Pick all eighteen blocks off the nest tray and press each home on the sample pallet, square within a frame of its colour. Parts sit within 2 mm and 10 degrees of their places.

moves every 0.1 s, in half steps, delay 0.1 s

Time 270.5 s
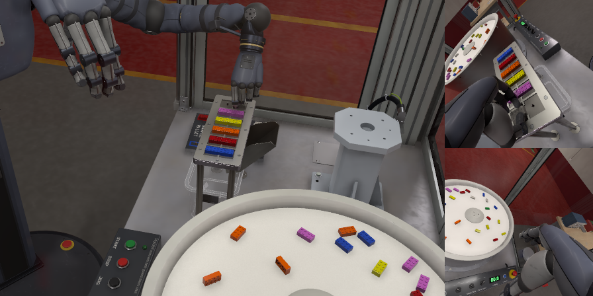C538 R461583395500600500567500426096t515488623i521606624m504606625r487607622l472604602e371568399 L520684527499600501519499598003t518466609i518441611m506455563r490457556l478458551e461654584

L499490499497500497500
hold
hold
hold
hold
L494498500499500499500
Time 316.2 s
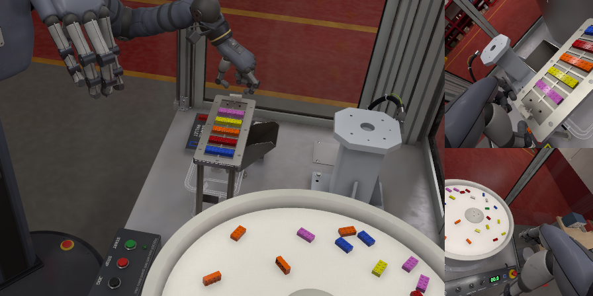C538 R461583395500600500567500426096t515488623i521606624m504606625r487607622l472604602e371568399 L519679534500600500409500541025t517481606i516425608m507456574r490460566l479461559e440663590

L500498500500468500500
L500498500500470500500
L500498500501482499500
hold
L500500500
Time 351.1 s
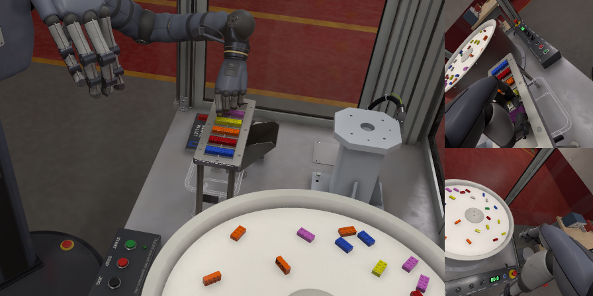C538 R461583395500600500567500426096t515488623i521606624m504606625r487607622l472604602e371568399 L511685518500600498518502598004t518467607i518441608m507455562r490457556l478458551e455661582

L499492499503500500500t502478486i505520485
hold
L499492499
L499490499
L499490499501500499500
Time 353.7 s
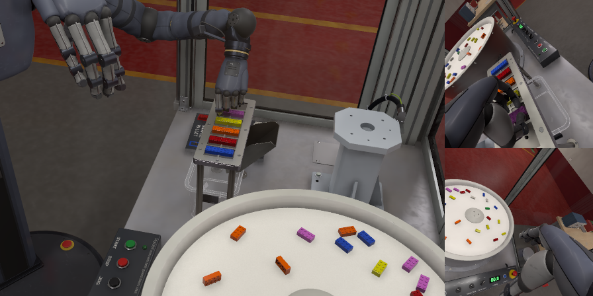C538 R461584395500600500567500426096t515488623i521606624m504606625r487607622l472604602e371568399 L511684518500600501518499598003t518467608i519442611m507455562r490457556l478458551e457659583

L501482496504500501500
L499492499501500501500
L493502502497500497500
L496492499
L501480496504500501500
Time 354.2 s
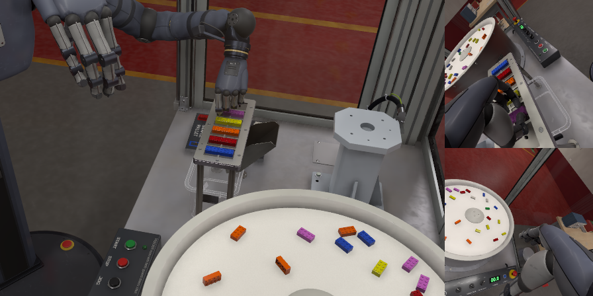C538 R461584395500600500567500426096t515488623i521606624m504606625r487607622l472604602e371568399 L511684518500600500518500598003t518467608i519442611m507455562r490457556l478458551e456660583

L499492499501500501500
L492502500496500499500
L496492499499500499500
L501482496504502501500
L497492497500502500500
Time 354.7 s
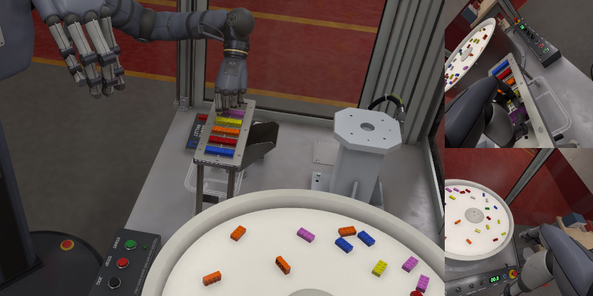C538 R461584395500600500567500426096t515488623i521606624m504606625r487607622l472604602e371568399 L511684518500600500518500598003t518467608i518442611m507455562r490457556l478458551e456659583

L492502500
L496492499
L501482496504500501500
L497492497501500501500
L492502500497500497500
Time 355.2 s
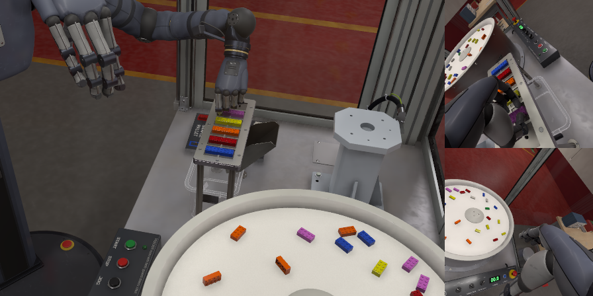C538 R461584395500600500567500426096t515488623i521606624m504606625r487607622l472604602e371568399 L511684518499600501519499598003t518467608i519442611m507455562r490457556l478458551e457659583

L496492499499500499500
L501482496504500501500
L497492497500500500500
L492502500494500497500
L495498503500500500500t502484490i504518487
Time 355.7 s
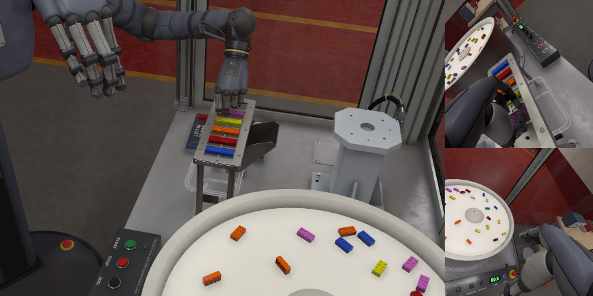C538 R461584395500600500567500426096t515488623i521606624m504606625r487607622l472604602e371568399 L511684518500600500518500598000t518458603i520448606m507454562r490457556l478458551e457659583

L507484498506500503500i503517489
hold
L504500498t503483489i504518487
Lt503482488
Li504518486
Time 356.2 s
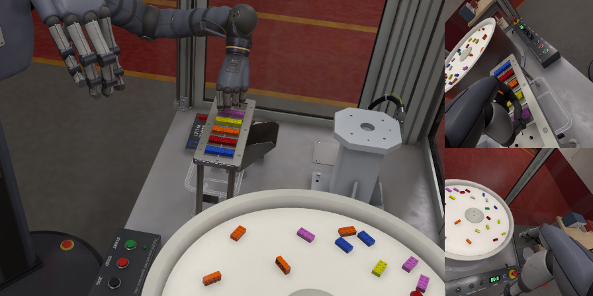C538 R461584395500600500567500426096t515488623i521606624m504606625r487607622l472604602e371568399 L511682518499600502518498598000t518458604i520450607m507454562r490457556l478458551e458658583

Lt503483489i504516487m500500499r500500499l500500499
L497484503492500500500t502488492i503512491m500501501r500501500l500500501
L496466507482500502500t501500499i501499497m500499504r500502503l501502504
L496468507483502501500t500513501i499486501m500503508r500502508l501503507
Lt499516503i498483502m500501510r500502509l500502504
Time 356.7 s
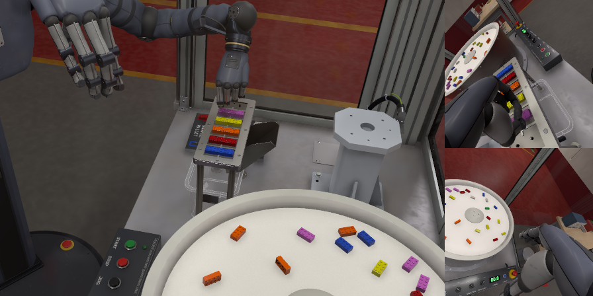C538 R461584395500600500567500426096t515488623i521606624m504606625r487607622l472604602e371568399 L511679518499600495518505598000t518458604i520449607m507455563r490458557l478459552e457659583

Lt499513502i498487502m500501508l500500502
L500500500l500500502
Lt500501500i499500500r500500501
L501514501t500499501i500501500
L503534500500498503500l501500502
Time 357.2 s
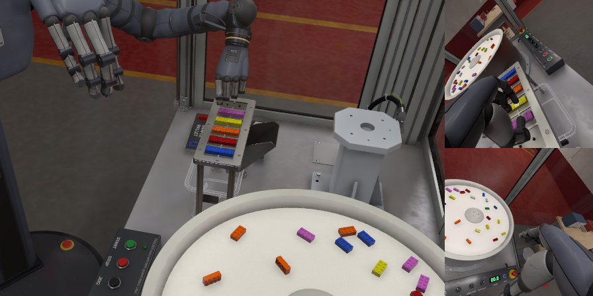C538 R461584395500600500567500426096t515488623i521606624m504606625r487607622l472604602e371568399 L510677518499600492519508598014t517473606i518433608m507456574r490460566l478461558e457659583

L501540499t500499500
L501534499i500501500
L500526500
L499520501t500499500
L497512500
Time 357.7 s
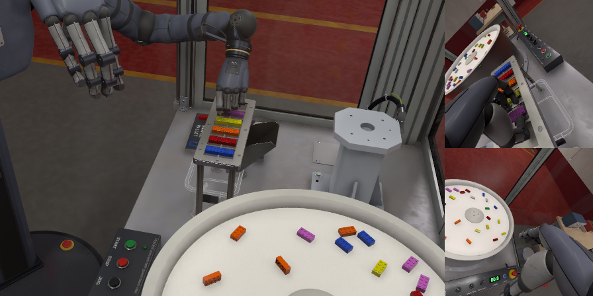C538 R461584395500600500567500426096t515488623i521606624m504606625r487607622l472604602e371568399 L511685518498600492518508598012t517472606i518434608m507456574r490460566l479461560e455661582

Li500501500
L500508500
hold
Lt500499500i500502500
Lt500496500i500505500
hold
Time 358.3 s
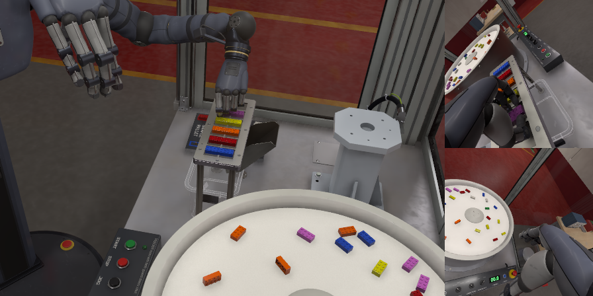C538 R460583395500600500567500426096t515488623i521606624m504606625r487607622l472604602e371568399 L510686518498600491518509598010t518471606i518435608m507456574r490460566l479461560e454662582

Lt500496500i501505500
Li500499500
Lt499501499i500501499
Lt500493495i501509495m500500498r500500498l500500498
Lt501485491i503516491m500500497r500500497
Lt502481489i504519488m500500497r500500497l501500497
Lm500500497r500500497
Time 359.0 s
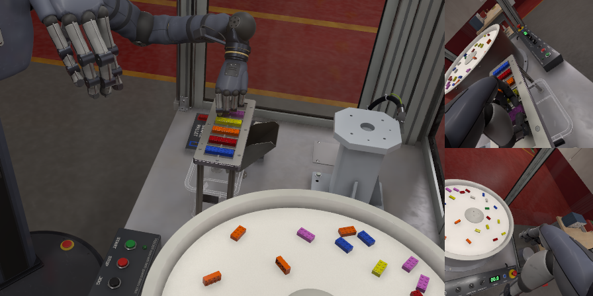C538 R460583395500600500567500426096t515488623i521606624m504606625r487607622l472604602e371568399 L511686518498600492518509598004t518467605i518440607m507456572r490460564l479461558e454662582

Lt502480489i504520488m500500497r500500497l501499498
Lt502480488m500500497r500500497l500500498
Lm500500497r500500497l500500498
hold
Lm500500497r500499497l500499498
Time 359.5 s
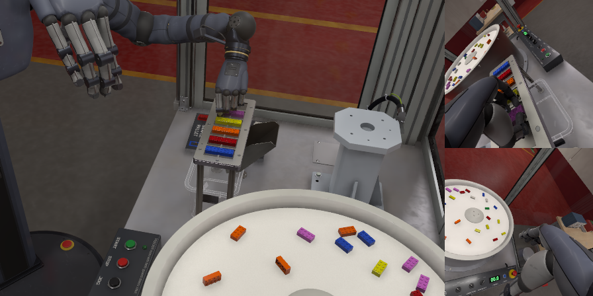C538 R460583395500600500567500426096t515488623i521606624m504606625r487607622l472604602e371568399 L510686518498600492518508598003t518467606i518440608m507456567r490460560l479460554e454662582

hold
Lm500500497l500499498
hold
Li505521487m500499498r500499499l500499499
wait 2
L501504501r499499499
hold
L503502500
hold
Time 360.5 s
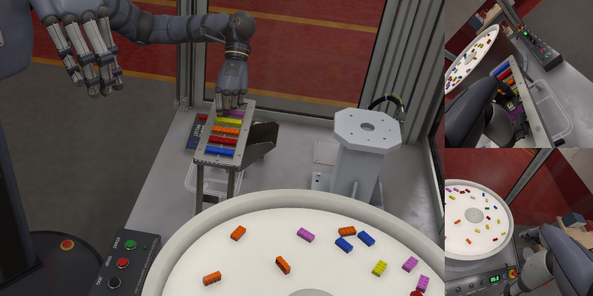C538 R460583395500600500567500426096t515488623i521606624m504606625r487607622l472604602e371568399 L510686518498600492518508598004t518467606i518440608m507455563r490458556l478458551e454662582

L501500499501500499500
L501500499504500498500
hold
L503498500503498500500
L501498501503498500500
L501496499504500498500
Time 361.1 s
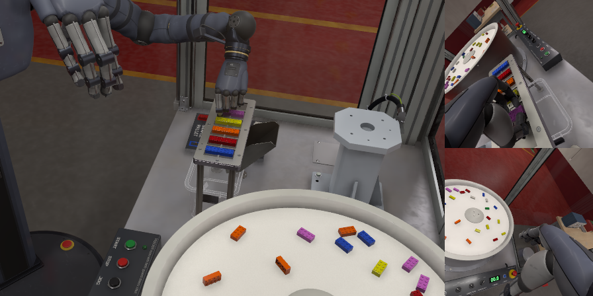C538 R460583395500600500567500426096t515488623i521606624m504606625r487607622l472604602e371568399 L510686518498600494518506598004t518467607i518441608m507455563r490458556l478458551e455661582

hold
L501496499503500500500
L501494499504500498500
L501494499504500498500
hold
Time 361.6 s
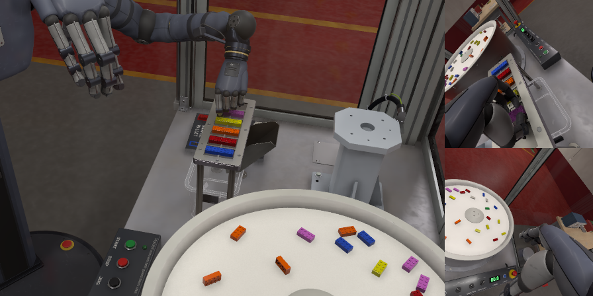C538 R461583395500600500567500426096t515488623i521606624m504606625r487607622l472604602e371568399 L510686518499600497519503598004t518467607i518441609m507455563r490458556l478458551e456660582

L501494499503498500500
L501492499
L501492499501500499500
L501492499501500499500
L500490500t502479485i505519484r500499500
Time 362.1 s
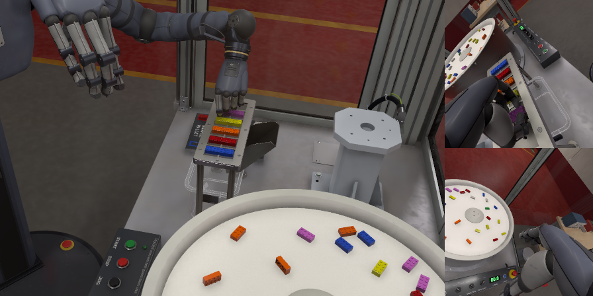C538 R461583395500600500567500426096t515488623i521606624m504606625r487607622l472604602e371568399 L511685518499600500518501598004t519467607i518441609m507455563r490458556l478458551e456660583

L500488500
hold
L500488497
L500486497501500499500
L501484499
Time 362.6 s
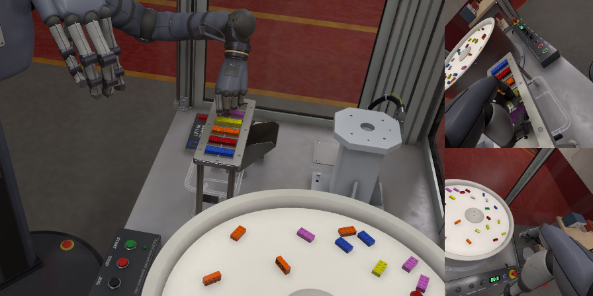C538 R461584395500600500567500426096t515488623i521606624m504606625r487607622l472604602e371568399 L511685518499600500518500598004t519467608i518441609m507455563r490457556l478458551e457659583

L505482497501500501500
L500490500499500501500
L493500502494498497500
L496496502497498497500
L503484497503500500500
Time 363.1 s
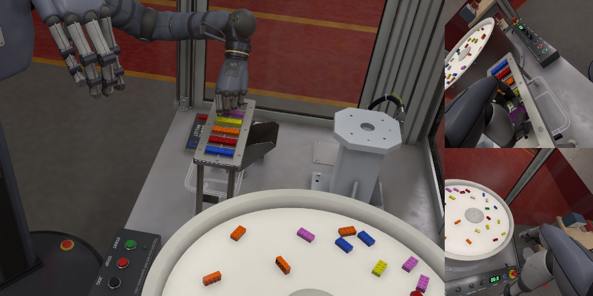C538 R461583395500600500567500426096t515488623i521606624m504606625r487607622l472604602e371568399 L511685518499600500518500598003t519467607i518441609m507455563r490457556l478458551e456660583

L500488497
L493500502496500499500
L496494502496500499500
L503482497503500503500
L500488497
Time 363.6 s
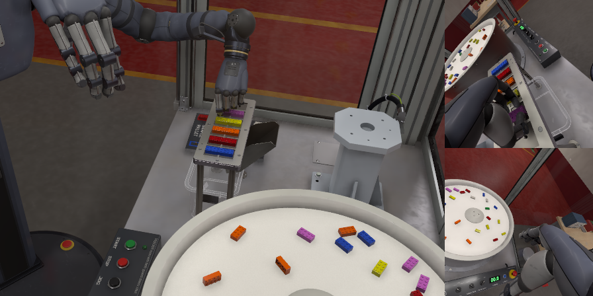C538 R461584395500600500567500426096t515488623i521606624m504606625r487607622l472604602e371568399 L511685518500600499518501598003t519467607i518441609m507455563r490457556l478458551e456660583

L493500502497500497500
L494494500
L503482497503500500500
L500486497
L493498502497498497500
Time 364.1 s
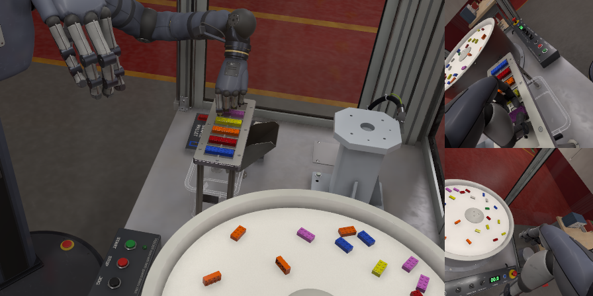C538 R461584395500600500567500426096t515488623i521606624m504606625r487607622l472604602e371568399 L511685518499600501519499598003t519467607i518441609m507455563r490457556l478458551e457659583

L494494500
L501480496503500503500
L500486497503500503500
L493500502497500497500
L496494499
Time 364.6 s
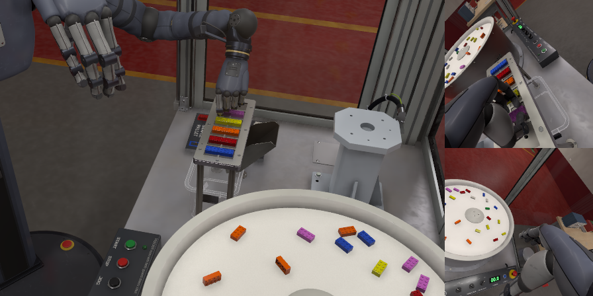C538 R461584395500600500567500426096t515488623i521606624m504606625r487607622l472604602e371568399 L511685518498600501518499598003t519466607i518441609m507455563r490457556l478458551e457659583

L501480496504500501500
L500486497501500501500
L493500502494500497500
L496494499497500497500t502476485i506524483
L503480494504500501500
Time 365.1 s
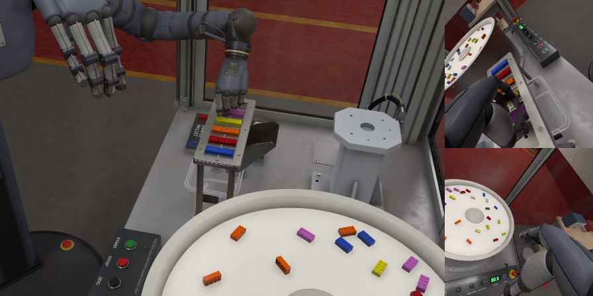C538 R461584395500600500567500426096t515488623i521606624m504606625r487607622l472604602e371568399 L511685518500600499518501598003t519466607i518441610m507455563r490457556l478458551e456660583

L500486497
L493502502496500499500
L496498502497500497500
L503484497504500501500
L500490497503500503500
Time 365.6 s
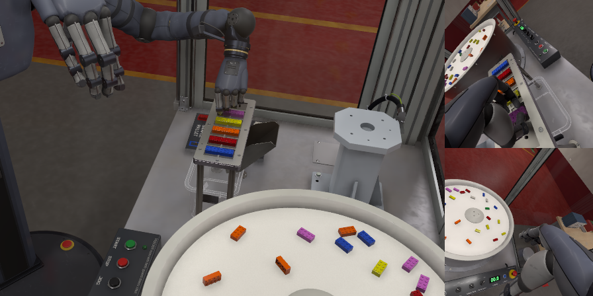C538 R461584395500600500567500426096t515488623i521606624m504606625r487607622l472604602e371568399 L511684518500600500519500598003t519467608i518442611m507455563r490457556l478458551e456659583

L493504502496498499500
L496498502497498497500
L503484497504500501500
L500490497
L493504502497500497500
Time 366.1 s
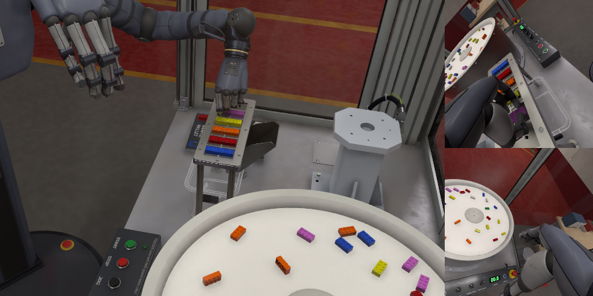C538 R461584395500600500567500426096t515488623i521606624m504606625r487607622l472604602e371568399 L511684518499600501518499598003t519467609i518442611m507455563r490457556l478458551e457659583

L496498502
L503484497503500503500
L504484496
L501492499499500499500
L500494500
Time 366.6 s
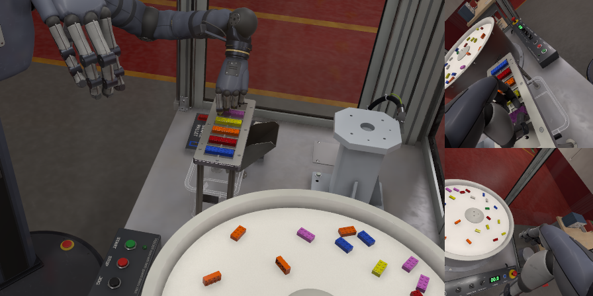C538 R461584395500600500567500426096t515488623i521606624m504606625r487607622l472604602e371568399 L511684518498600502519499598003t519467609i518442612m507455563r490457556l478458551e458658583

hold
hold
hold
L496500502499500499500
L493504502497500497500
L499492499501500501500
